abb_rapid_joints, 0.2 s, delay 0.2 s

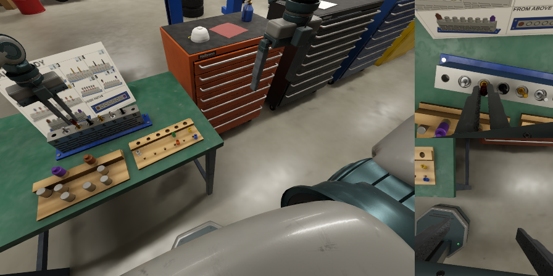R joints -16 127 20 121 -58 73 -142, 454 -396 287, 0 0 -100, 0 -100 0, 128. L joints 94 39 -94 78 -86 89 -116, 710 298 141, 0 0 -100, 43 -91 0, 14. Torso joints 685. Base. Camera 123 -29 581, 55 -23 -80, -39 -92 0
T_ROB_R: MoveAbsJ [-16.0,127.1,20.3,120.6,-58.3,73.1,-142.3], vmax, fine, tool0;
T_ROB_R: g_MoveTo 128.0;
T_ROB_L: MoveAbsJ [94.4,38.8,-94.4,77.6,-86.5,89.2,-116.2], vmax, fine, tool0;
T_ROB_L: g_MoveTo 13.8;
Set_torso [685.1];
Set_base [0.0,0.0,0.0];

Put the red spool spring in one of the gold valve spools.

T_ROB_L: MoveAbsJ [92.4,39.2,-94.6,78.3,-87.7,87.0,-115.8], vmax, fine, tool0;
T_ROB_L: g_MoveTo 26.8;
Set_base [0.0,-0.1,0.0];
